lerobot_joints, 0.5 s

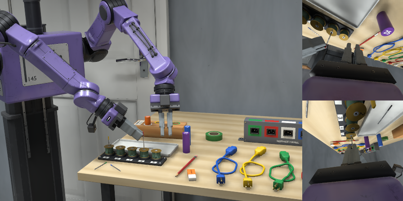R joints 121 -4 34 87 -3 7 -37, 605 98 868, 51 57 -64, -74 67 0, 2. L joints 130 -7 -5 81 54 -38 -58, 658 172 873, 37 -27 -89, 60 80 0, 13. Torso joints 680. Camera 1689 -613 1298, -79 56 -24, 59 81 -4
{"right_j1.pos": 120.7, "right_j2.pos": -3.6, "right_j3.pos": 34.4, "right_j4.pos": 87.3, "right_j5.pos": -3.2, "right_j6.pos": 6.8, "right_j7.pos": -37.1, "right_grip.pos": 2, "left_j1.pos": 129.5, "left_j2.pos": -7.4, "left_j3.pos": -4.7, "left_j4.pos": 81.0, "left_j5.pos": 54.2, "left_j6.pos": -37.8, "left_j7.pos": -57.6, "left_grip.pos": 14, "t1.pos": 680.4}

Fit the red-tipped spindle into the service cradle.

{"right_j1.pos": 117.3, "right_j2.pos": -3.8, "right_j3.pos": 34.3, "right_j4.pos": 86.0, "right_j5.pos": -4.8, "right_j6.pos": 8.5, "right_j7.pos": -38.1, "right_grip.pos": 5, "left_j1.pos": 129.3, "left_j2.pos": -7.4, "left_j3.pos": -4.8, "left_j4.pos": 80.8, "left_j5.pos": 54.2, "left_j6.pos": -37.9, "left_j7.pos": -57.5, "left_grip.pos": 14, "t1.pos": 680.3}
